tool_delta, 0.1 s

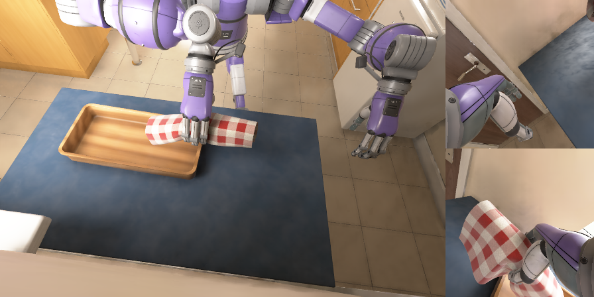R -27 452 303, -2 99 -10, -10 -10 -99, 48, tips 16 14 124, 21 76 125, 4 77 125, -13 76 122. L 386 488 312, 0 100 -1, 17 1 99, 70, tips 15 -4 124, 21 -89 125, 4 -89 126, -13 -90 122. Base. Camera 597, 4 87 49, 100 -5 0

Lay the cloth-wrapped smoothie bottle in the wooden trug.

R451516501493500500485t500518497i499490498m501495499r501497499 L500500500500500500500t500500500r500500500 B500500500
